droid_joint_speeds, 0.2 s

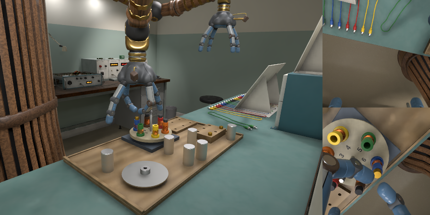R joints 33 87 -133 127 58 -59 -35, 423 -116 109, 0 0 -100, -77 64 0, 14, tips 0 -18 162, 116 0 177, 0 16 162, -115 0 177. L joints 45 72 -74 83 69 -103 145, 777 326 338, 0 0 -100, 37 -93 0, 195, tips 0 110 179, 110 0 179, 0 -110 179, -110 0 179. Torso joints 567. Camera 548 -838 330, -5 96 -26, 100 6 3

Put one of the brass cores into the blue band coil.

[0.11, 0.33, 0.23, 0.11, 0.40, 0.04, -0.24, 0.84, 0.000, -0.053, 0.006, 0.090, 0.000, -0.050, 0.000, 0.057, 0.006, -0.083, 0.000, -0.042, 0.00, 0.00, 0.00, 0.00, 0.00, 0.00, 0.00, 0.00, 0.000, 0.000, 0.000, 0.000, 0.000, 0.000, 0.000, 0.000, 0.000, 0.000, 0.000, 0.000, 0.000]
